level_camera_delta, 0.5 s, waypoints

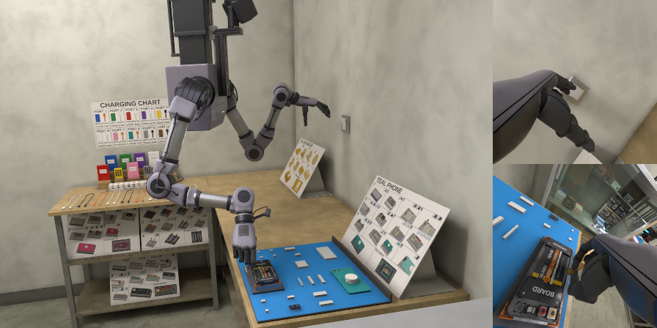R -14 605 1165, 0 100 0, -1 0 -100, 1, tips 15 34 108, 22 56 109, 5 44 68, -12 41 61, -27 39 55. L 333 221 1894, 38 91 18, -92 35 17, 96, tips 15 12 123, 26 -105 124, 5 -106 125, -16 -106 122, -40 -102 103. Base. Camera 665, -1 22 98, 100 5 0

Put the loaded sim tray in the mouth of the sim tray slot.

R469527534500501500499t501503499i500497499m500500500r500500500l500500500 L500500500t500500500i500500500m500500500 B500500500
